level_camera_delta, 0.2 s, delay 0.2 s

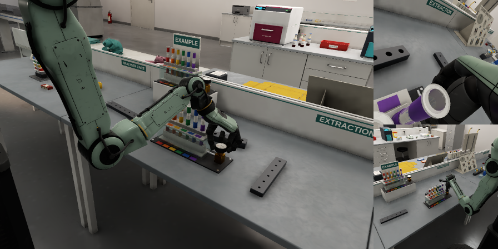R 156 510 838, 0 100 1, 100 0 -5, 39, tips 19 27 148, 31 85 150, 8 84 149, -14 52 67. Base. Camera 587, 2 45 89, 100 -5 0

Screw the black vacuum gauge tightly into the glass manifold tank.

R513497504499499500513t501493499i500507500m500508500r500499505 B500500500
